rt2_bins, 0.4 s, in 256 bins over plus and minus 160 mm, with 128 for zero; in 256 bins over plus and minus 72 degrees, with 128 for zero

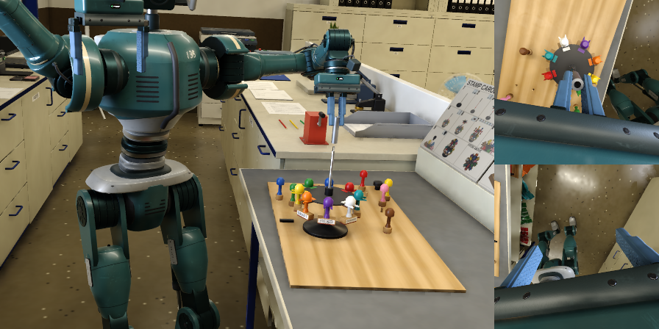R 388 -269 480, 0 0 -100, 0 -100 0, 110. L 371 354 316, 27 -15 -95, -51 -86 0, 15. Base. Camera 1334 -678 621, -75 58 -30, 60 80 5

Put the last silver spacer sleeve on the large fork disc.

0 128 128 128 128 128 128 0 128 128 113 128 128 128 254 128 128 128
